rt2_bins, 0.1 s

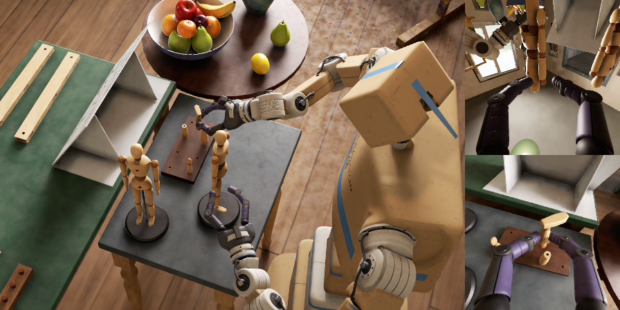R 506 -269 891, 84 -6 -54, 0 -99 11, 9, tips 0 -10 145, 0 16 146. L 399 33 1006, 43 -89 14, 90 43 -2, 30, tips 0 23 146, 0 -23 147. Base. Camera 292 918 2464, 6 -57 -82, -99 -14 3

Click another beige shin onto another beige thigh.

0 125 126 128 132 132 122 255 128 128 128 128 128 128 128 128 128 128 128 128 195 128 128 128 128 128 128 128 128 128
